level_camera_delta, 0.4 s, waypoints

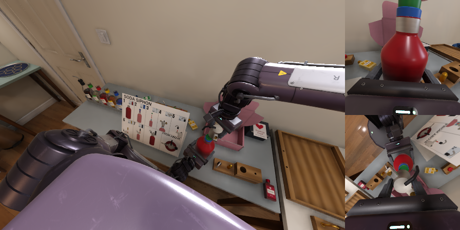R 191 439 257, 0 100 0, -53 0 85, 51. L 180 618 258, 72 17 67, 68 0 -73, 93. Base. Camera 725, 0 79 62, 100 0 0

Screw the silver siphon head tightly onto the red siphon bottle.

R481503495501469500490 L499500500500500500490 B500500500
